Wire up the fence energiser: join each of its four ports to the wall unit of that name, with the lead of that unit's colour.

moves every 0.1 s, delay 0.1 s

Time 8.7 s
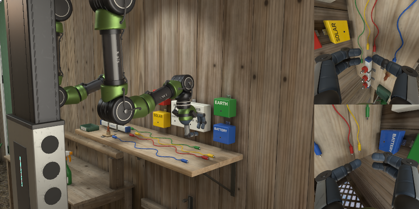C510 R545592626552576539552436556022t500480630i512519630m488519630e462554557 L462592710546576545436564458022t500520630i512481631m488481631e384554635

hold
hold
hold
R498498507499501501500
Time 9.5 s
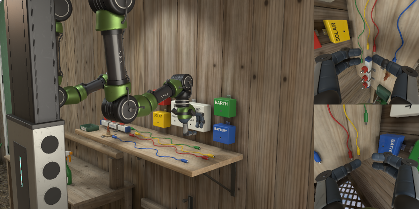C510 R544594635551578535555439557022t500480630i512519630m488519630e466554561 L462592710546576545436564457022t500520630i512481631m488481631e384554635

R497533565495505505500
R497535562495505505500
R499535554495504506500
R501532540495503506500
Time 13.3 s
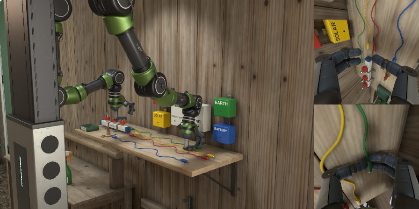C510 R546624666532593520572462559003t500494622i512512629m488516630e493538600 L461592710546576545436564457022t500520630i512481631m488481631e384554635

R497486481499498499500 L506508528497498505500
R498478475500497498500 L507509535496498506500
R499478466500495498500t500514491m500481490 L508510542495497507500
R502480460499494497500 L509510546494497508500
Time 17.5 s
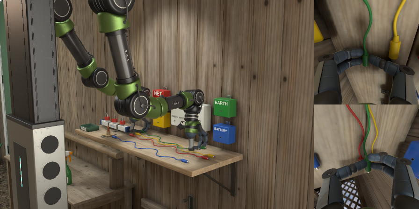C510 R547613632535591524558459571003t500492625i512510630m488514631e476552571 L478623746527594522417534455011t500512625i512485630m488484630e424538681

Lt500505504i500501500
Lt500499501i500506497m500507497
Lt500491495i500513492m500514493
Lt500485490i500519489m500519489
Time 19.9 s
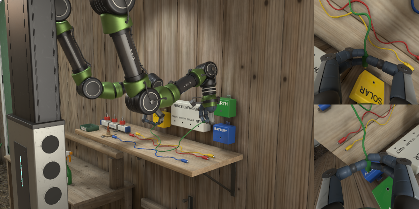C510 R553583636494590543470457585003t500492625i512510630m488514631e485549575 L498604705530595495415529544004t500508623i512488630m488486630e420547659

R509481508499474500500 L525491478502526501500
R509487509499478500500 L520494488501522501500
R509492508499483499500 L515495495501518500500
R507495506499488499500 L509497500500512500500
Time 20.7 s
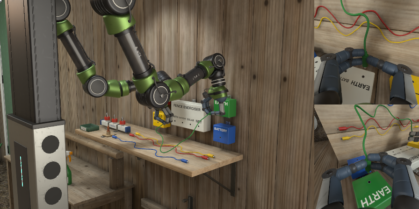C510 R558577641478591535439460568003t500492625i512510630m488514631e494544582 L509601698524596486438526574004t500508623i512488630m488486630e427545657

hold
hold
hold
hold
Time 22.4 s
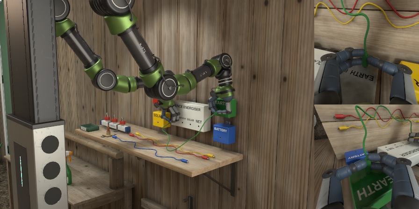C510 R567577648477591534439460568003t500492625i512510630m488514631e502538589 L518601705523596485440526576004t500508623i512488630m488486630e437538663

R514499512 L511500511
hold
R512499511
hold
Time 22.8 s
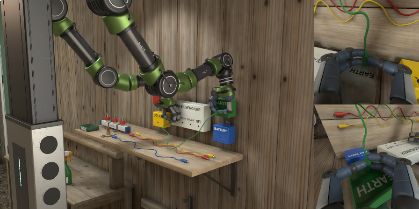C510 R568576648477591534439460568003t500492625i512510630m488514631e504536591 L519600706523596485440526576004t500508623i512488630m488486630e440536665

hold
R503501504 L503501504
R498501500 L499501500
R497501499 L498501499
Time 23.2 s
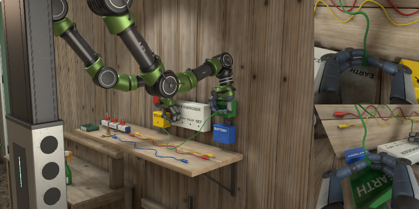C510 R568576648477591534439460568003t500492625i512510630m488514631e504536590 L518600706524596486440526576004t500508623i512488630m488486631e440536664

R497501499 L498501499
hold
hold
hold
hold
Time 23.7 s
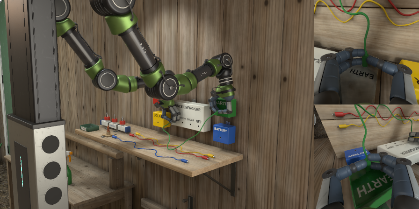C510 R568576648478591534439460568003t500492625i512510630m488514631e503538589 L518600706524596486440526576004t500508623i512488630m488486630e437538663

R500500501t500514490i500485491m500483489 L500499502t500488493i500515491m500516490
R500498501t500505497i500494496m500491494 L500498502t500497499i500507496m500508495
R499493494502502502500t500492503i500505500m500501498 L494492500500498500500t500508505i500497500m500499499
R497489484505506504500t500488505i500509501m500505500 L486486497500495499500t500512506i500493501m500495500
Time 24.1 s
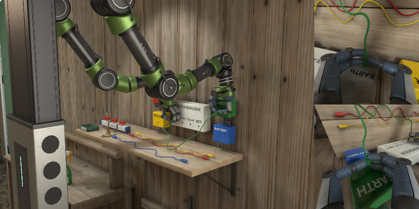C510 R568576648477591534439460568003t500492625i512510630m488514631e503538589 L518600706524596486440526576004t500508624i512488630m488486631e438538663

R496488474508513506500t500487504i500509501m500506500 L477481495499489498500t500512506i500492501m500495500
R495491469510520506500t500493502i500506501m500505500 L472481494497484497500t500507503i500494501
R495497467510526505500i500502500m500502500 L470483495496479496500t500502500i500498500
R496503468510530504500 L471488496496476495500
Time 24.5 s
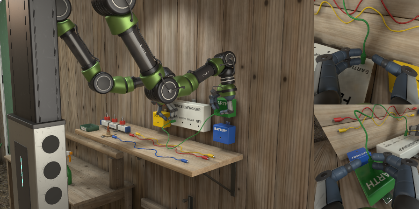C510 R567573642478587544450451572022t500479629i512519630m488519631e501541583 L513595705527595487433528568023t500521630i512481631m488481631e431542661

R497508470509532503500t500501500 L473494498496474494500
R497512473508533502500 L474498500496474493500m500501500
R496515476507533501500 L474501502497474493500
R493518479505534500500 L472503503498474493500
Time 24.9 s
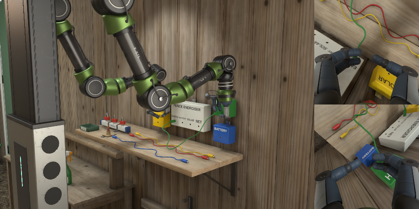C510 R566575632494581559481441578022t500480629i512519630m488520630e494547574 L504592704537593493418536544023t500520629i512481631m488480631e422546659

R490520482503534499500 L469506505498474494500
R487522485501534499500 L467508507499474494500
R484525489499534499500 L465511510499474495500
R482528492498534499500 L464513513500474496500
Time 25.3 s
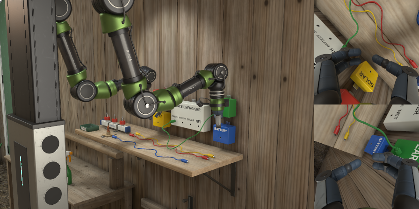C510 R564582625519578560513437577022t500480629i512519630m488520630e482551567 L494594706545589503412544516022t500520629i512481631m488481631e412550655

R479531496497534500500 L463516515500474498500
R478533498496534501500 L462518517501474499500
R477534501495533503500 L462520518501475500500
R478535502494533504500 L463522518500475501500
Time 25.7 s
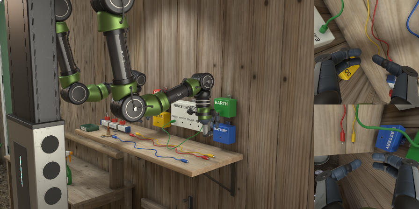C510 R558592623541579545543440567022t500480629i512519630m488520630e472553563 L481599712545588518413547488022t500520629i512481631m488481631e404552651

R480535503494533505500 L465523519499475503500
R484535504493532507500 L469524518499475504500
R488533504494530508500 L475524517498477505500
R493530504495527509500 L482523514498479505500
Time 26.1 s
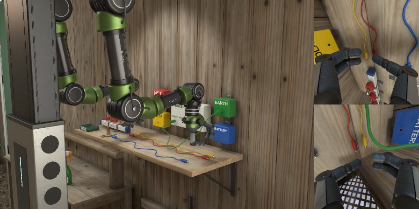C510 R552605623550584520569447549022t500480629i512519630m488520630e471553564 L469607719535589530419545462022t500520629i512481631m488481631e400553650

R497525502496522508500 L489520511497482505500
R500519501497516508500 L494516507497486505500
R501512500498511506500 L498511504498491504500
R501507500499507504500 L499507502498494502500
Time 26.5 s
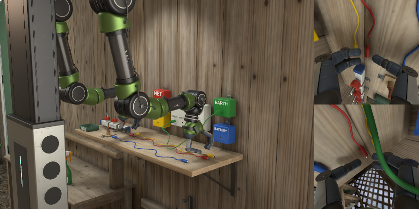C510 R550614624545589503584456531022t500480629i512519630m488520630e476552570 L464614723524591533427539445022t500520629i512481631m488481631e403552654

R500504500499504502500 L500504501499497501500
R500502500500502501500
hold
hold
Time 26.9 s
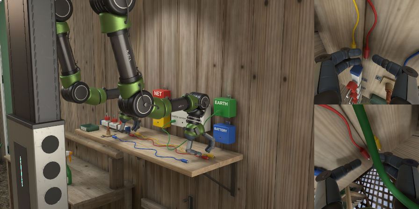C510 R550617625541591498589461524022t500480629i512519630m488520630e479551572 L464617724519593533430536439022t500520629i512481631m488481631e405551656

hold
hold
R498500500500488500500t500503500i500497500m500496500 L500501500t500497500i500503500m500503500
R498501502500476500500t500504498i500497499m500497499 L500502500t500495498i500503499m500504499
R497502503500468500500t500502500i500497500m500497500 L500503501t500497500i500503500m500502500
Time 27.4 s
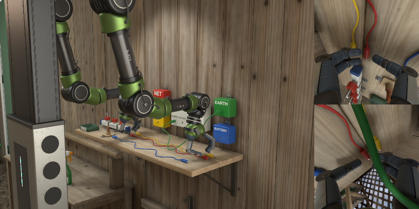C510 R550617625541591499588461526021t500481629i512519630m488519630e479551572 L464617724519593533430536439021t500520629i512481631m488482631e405551656

R498503503500468500500t500505497i500496498m500496498 L501503501t500495497i500504498m500504498
R499505503501476500500t500499501i500501501m500500501 L502505502499500499500t500501501i500500501m500500501
R501508503501485501500t500499501i500500501m500500501 L503507503498501498500i500500501m500499501
R502510503501493501500 L502509502t500502502i500499501
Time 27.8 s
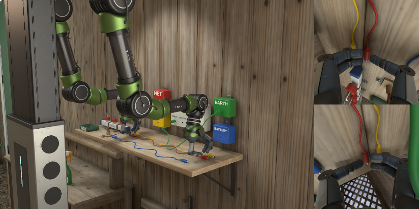C510 R550618626538591514573461556013t500485628i512515629m488515630e477552571 L465619725519593533430536439013t500515628i512485630m488486630e406551657

R502510502501497502500 L501510502498501500500m500499500
R501510501501499503500 L500510500497501501500
R500509499500499504500 L500509500495501501500
R500510499500499505500t500499501 L499509499494501501500
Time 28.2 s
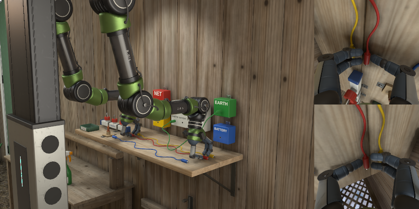C510 R550622627535592517570462560015t500483629i512516631m488516631e479551572 L465622726520593530429535438015t500516629i512484631m488484631e407551659

R500511499500499504500 L500510500495501502500
R501510500500500503500t500496504 L501509500t500505504
R501508501t500494506 Lt500507505
Rt500492507 L502507500499500500500t500508507
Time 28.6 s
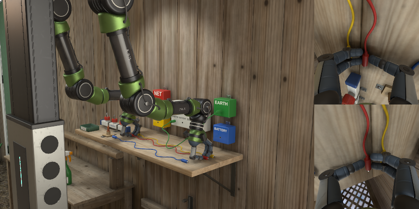C510 R550623627530594518571465561011t500488625i512516631m488516631e481550573 L465623725518595524428530437011t500512625i512484631m488484631e410549662

Rt500491508 Lt500509507
Rt500489508 Lt500510508
Rt500496507i500496500 Lt500504507i500504500m500504500
Rt500499505i500495500 Lt500501505i500505500m500505500
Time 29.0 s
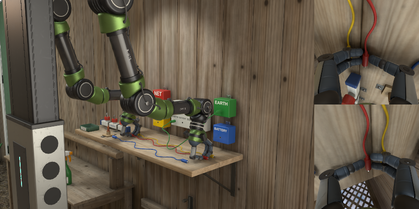C510 R550623627530594518571466561011t500488626i512516631m488516631e482550574 L465623725519595523428529437012t500512626i512484631m488484631e410549662

Rt500500504i500495500 Lt500500504i500505500m500501500
Rt500499501i500497498m500496498 Lt500504503i500500499m500501499
Rt500506496i500490494m500489494 Lt500496499i500507496m500508496
Rt500513490i500484489m500483490 Lt500488493i500514492m500516492
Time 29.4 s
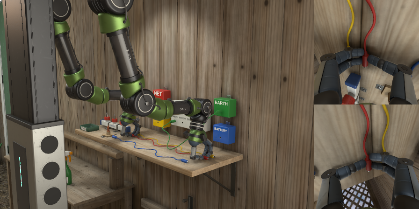C510 R550623627530594518571466561007t500491625i512514631m488516631e482550574 L465623725519595523428529437007t500510626i512487631m488484631e410549662

Rt500515489i500483489m500481489 Lt500483488i500518489m500520489
Rt500514491m500482490
Rt500513493i500484491 Lt500485491
Rm500482491 Lt500486492
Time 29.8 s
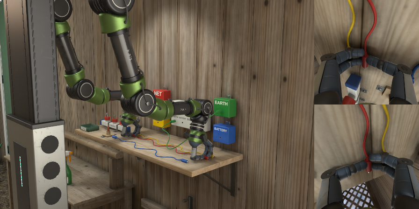C510 R550624627530594518571466561003t500493622i512512629m488515629e482550574 L465624726519595523428529437004t500507622i512488629m488486631e410549662

hold
hold
R497494498501497498500 L499495498502503498500
R494483495503492497500 L499484498504507496500
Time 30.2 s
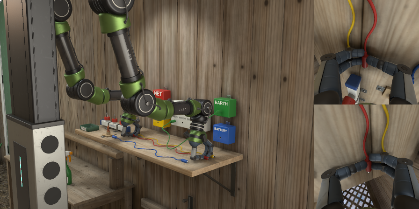C510 R550624627530594518571466561003t500493622i512512629m488515630e482550574 L465624726519595523428530437004t500507622i512488629m488486631e410549662

R488471490505485495500 L500469496506513493500
R480462484506480494500t500514491i500483490 L501457495507518491500
R471460478505475495500 L503451494507523489500
R466462476505472496500 L506450494507526488500t500484489i500516490m500519488
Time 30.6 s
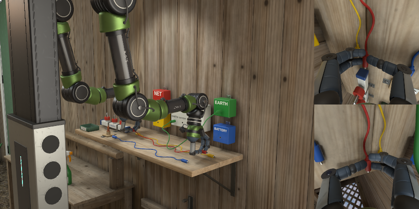C510 R546615625531591529557458571003t500492623i512512630m488514630e474553567 L466614725531592525422539451003t500508624i512490629m488487631e405552656

R465467478503469497500t500515490i500483489m500482489 L510451496505528489500
R467473485502468498500 L512454497504529490500
R472478498499467499500 L514457498502530492500
R478482513498467499500 L514461497502531493500
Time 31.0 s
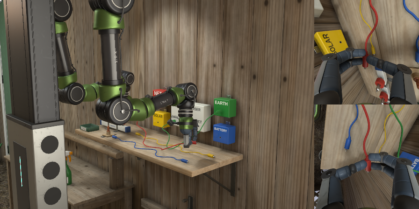C510 R534603618521588542526454585003t500492623i512511630m488514630e461554556 L470597723550585517417552482003t500508625i512490630m488487631e401553653

R485487530496468499500 L515465497501532495500
R492492544494469499500 L514469496500533497500
R498497556492470499500 L515474496500533500500
R503500563492472498500 L516478496501533502500
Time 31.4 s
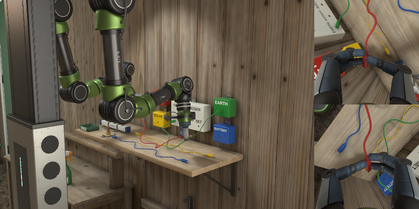C510 R529599629505591542492459591003t500492623i512511630m488514630e464554559 L475584722557582497419557514003t500508625i512490630m488487631e403552657

R507501566492473497500 L517482498502532504500
R509502565493473497500 L517485499503532506500
R510501558494473497500 L516488501504529507500
R510501549495475497500 L515490502505527507500
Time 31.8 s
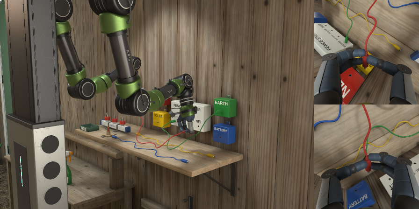C510 R531600649496594534464467588003t500492623i512511630m488514630e476551576 L481579721549584480426553542003t500508625i512490630m488487631e411549664

R510500536496479497500 L513493503506521506500
R509500525498483497500 L510495504506516506500
R507499515499488498500 L507497503505511504500
R504499508500492499500 L505498502503507503500
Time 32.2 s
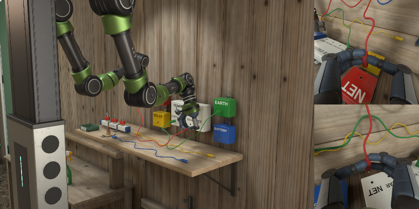C510 R535600664491596526439474575003t500492623i512511630m488514630e482546589 L486577722534590473438543566003t500508625i512490630m488487631e417546668

R503499503500495499500 L503499501502504501500
R501500500
hold
R500499499501500500500
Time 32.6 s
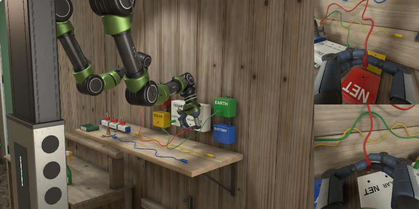C510 R536600666490596525435475571003t500492623i512511630m488514630e484544591 L487576723532591473441541570003t500508625i512490630m488487631e419545669

hold
hold
hold
hold
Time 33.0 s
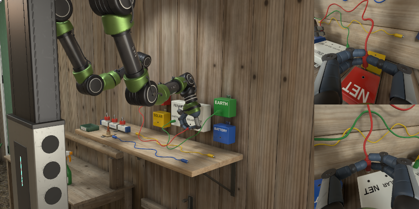C510 R536600666490596526435474571003t500492623i512511630m488514630e484545591 L487577723532591474441541570003t500508625i512490630m488487631e419545669

hold
L500499498
hold
hold
hold
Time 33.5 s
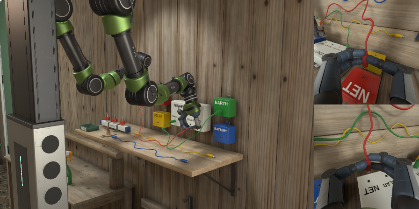C510 R536600666490596526435474571003t500492623i512511630m488514630e484545591 L487576723532591474441541570003t500508625i512490630m488487631e419545669

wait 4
R503500501 L502499501499501500500
R507500504 L505499504499502501500
R511500508 L510499508499502501500
R513499511 L513499511
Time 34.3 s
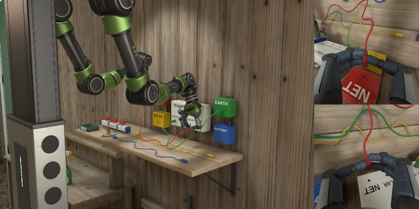C510 R538601667490596526435474571003t500492623i512511630m488514630e484544592 L488576724531591472442541570003t500508625i512490630m488487631e420544669

R513499511 L514499511
R512499511 L512499510
R510499509 L510499508
R509499508 L509498508
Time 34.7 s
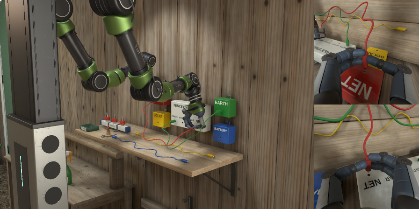C510 R543601671490596526435474571003t500492623i512511630m488514630e488541597 L493577728530591472442541570003t500508625i512490630m488487631e425541673

R510499508 L510498508
R511499509 L511499509
R512499510 L512499510
R513498511500501499500 L512498511
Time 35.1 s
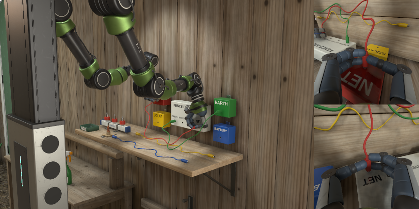C510 R545601673489596525435474571003t500492623i512512630m488514630e491538600 L495577730530591471442541570003t500508625i512490630m488486632e428538676

R513499511 L512499511
L510500509
hold
hold
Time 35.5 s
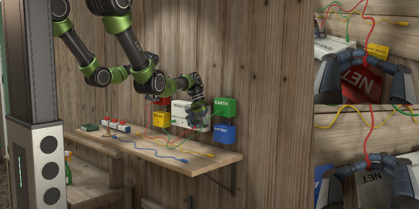C510 R546600674490596525435475572003t500492624i512512630m488514630e493535603 L496576731530591471442541570003t500508625i512490630m488486632e429536678

R503500503 L503500503
R498500498 L498500499
R497501497 L497500498
hold
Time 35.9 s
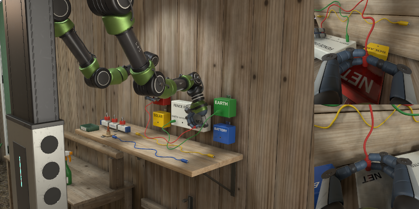C510 R546600674491596525435475572003t500492624i512512630m488514631e492537602 L496576731530591472442541570003t500508625i512490630m488486632e429537677

hold
hold
L499500499
hold
